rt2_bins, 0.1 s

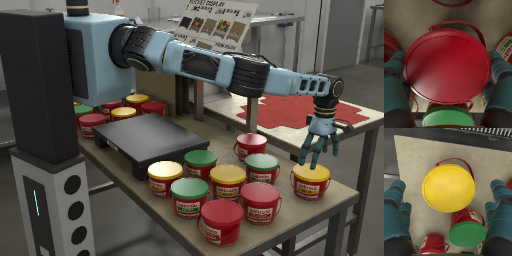R 427 -601 137, -1 -1 -100, -99 17 1, 112, tips 19 -66 131, 19 66 131, -19 66 131, -19 -66 131. L 527 446 79, 0 0 -100, -95 31 0, 107, tips 20 60 132, 19 -63 132, -19 -63 132, -19 60 132. Base. Camera -692 -965 675, 74 56 -37, 60 -80 -1

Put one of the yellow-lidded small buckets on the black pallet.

0 128 128 128 128 128 128 0 128 128 128 128 128 128 128 128 128 128 128 128 128 128 148 128 128 124 44 128 128 128 128 128 128 128 128 128 128 128 128 128 128 128
